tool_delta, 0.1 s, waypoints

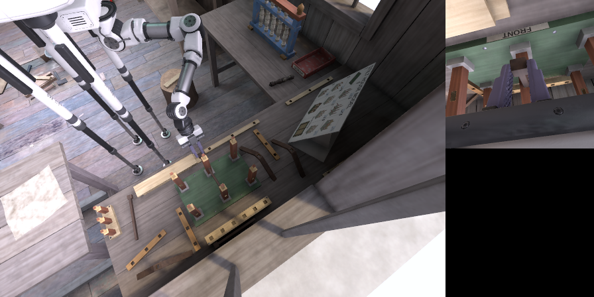R -161 844 385, 28 85 -44, 85 -1 53, 21. Base. Camera 956, -6 90 43, 100 6 0

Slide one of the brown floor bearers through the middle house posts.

R492500505500499499479 B500500500
